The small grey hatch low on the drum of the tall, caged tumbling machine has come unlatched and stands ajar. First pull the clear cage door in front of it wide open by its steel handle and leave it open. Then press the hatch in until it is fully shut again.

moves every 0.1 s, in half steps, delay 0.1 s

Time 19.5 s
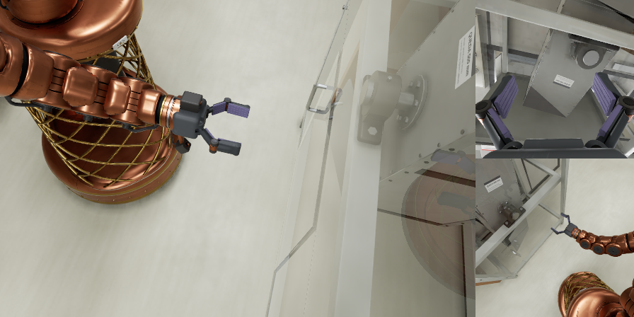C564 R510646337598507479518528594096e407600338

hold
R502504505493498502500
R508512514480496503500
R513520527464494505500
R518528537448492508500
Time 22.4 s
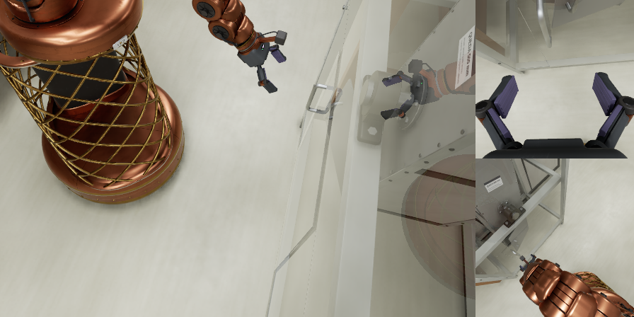C564 R537695412564575485474504404096e489589414

R505504515498496510500e506494517
Re499498491
R501500498
hold
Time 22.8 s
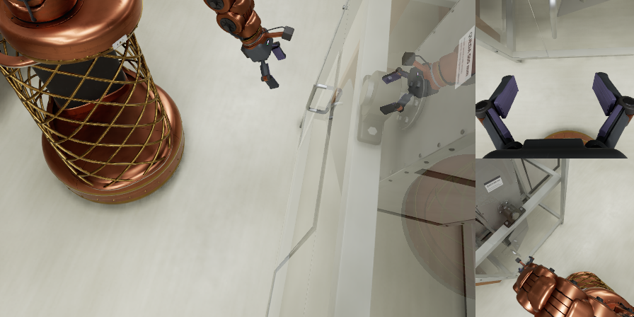C564 R537697415559580486476500403096e491587419

R505502498500500500476
R517504496
R533512492500500500464
R553518486
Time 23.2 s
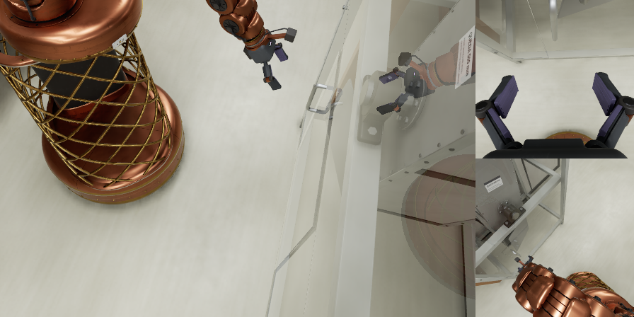C564 R540698415558580486476500403096e492588420

R565524482500500500460
R565530482500500500460
R562532483501500498460
R555534485501500498460
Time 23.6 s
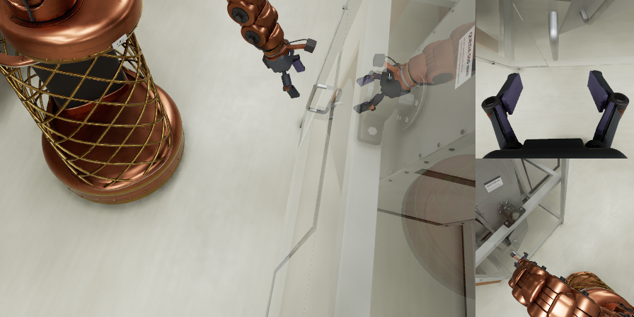C564 R554704411558580486476500403081e498594420

R548534487500498500463
R541530488
R525526490
R517516496
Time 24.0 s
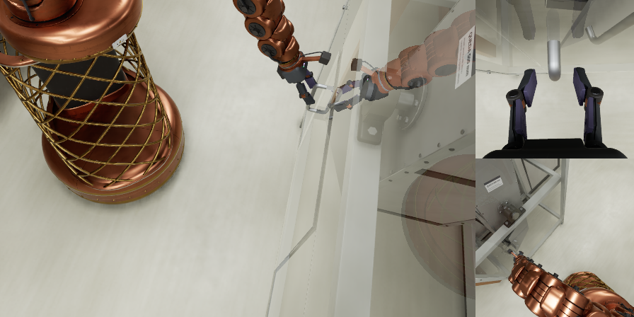C564 R564711409558581486477500403045e504603419

R510506497
R503504499
hold
hold
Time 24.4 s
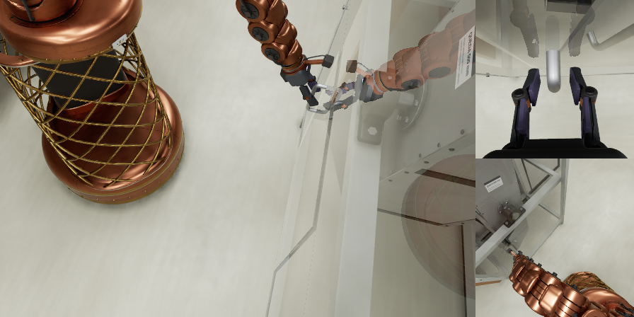C564 R565712408558580486477500403040e505606419

R497500501500500500460
hold
hold
hold
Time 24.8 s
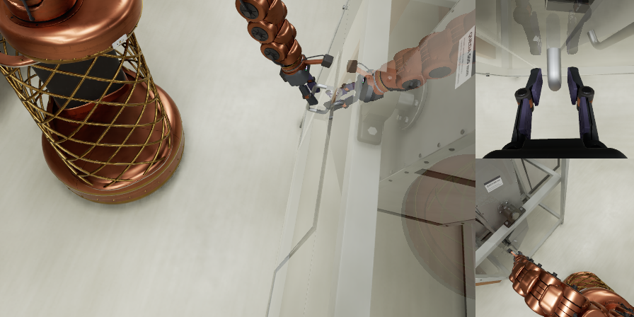C564 R565712409558580486477500403031e505606419

hold
hold
R500500500
hold
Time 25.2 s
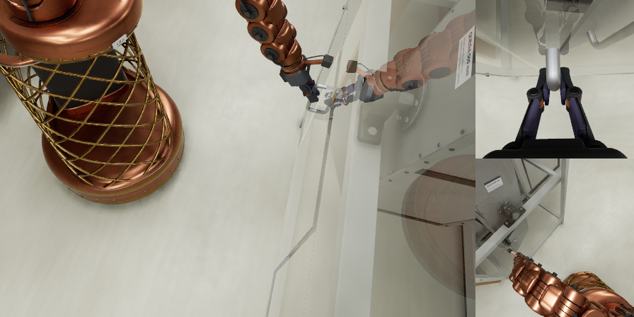C564 R565712408558580486477500403012e505606419

hold
hold
R496500500
R484500502500496500500
